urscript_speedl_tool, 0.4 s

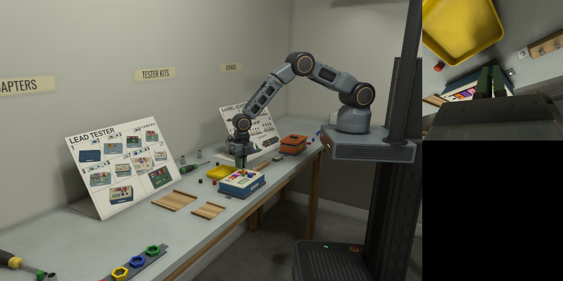R 125 479 1271, -1 100 -3, 83 2 56, 8. Base. Camera 540, 0 28 96, 100 1 0

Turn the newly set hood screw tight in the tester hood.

speedl(in_tool([-0.011, 0.026, 0.000, 0.02, -0.01, 2.08]), a=5)
rq_move(255)
set_base([0.000, 0.000, 0.000])
